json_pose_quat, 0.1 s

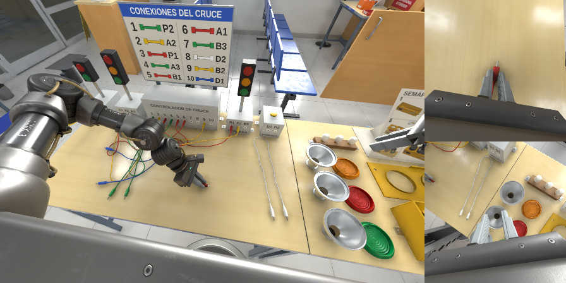R 441 -374 297, 30 30 -91, 71 -71 0, 26. L 381 95 17, -6 -54 -84, -99 12 0, 12. Base. Camera 125 12 617, 62 10 -78, 16 -99 0
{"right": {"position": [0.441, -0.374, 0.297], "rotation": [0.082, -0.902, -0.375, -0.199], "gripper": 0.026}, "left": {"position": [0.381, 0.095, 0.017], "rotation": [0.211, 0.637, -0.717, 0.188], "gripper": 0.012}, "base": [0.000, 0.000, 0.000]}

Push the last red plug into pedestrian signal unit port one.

{"left": {"position": [0.381, 0.095, 0.023], "gripper": 0.000}}
